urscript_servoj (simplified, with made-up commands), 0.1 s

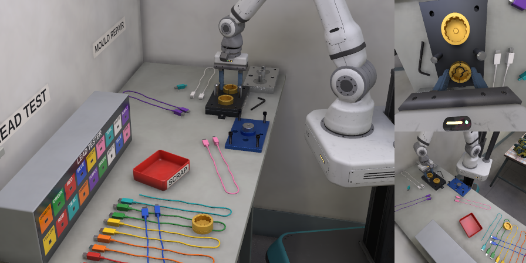R joints 40 20 122 0 38 -110, 389 -276 45, 0 0 -100, 94 -35 0, 52. Torso joints 427. Camera 700 1520 881, -9 -87 -49, -99 11 -1
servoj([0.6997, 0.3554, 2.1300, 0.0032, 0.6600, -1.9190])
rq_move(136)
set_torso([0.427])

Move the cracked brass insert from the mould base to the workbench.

servoj([0.7006, 0.3419, 2.1279, 0.0036, 0.6744, -1.9204])
rq_move(161)
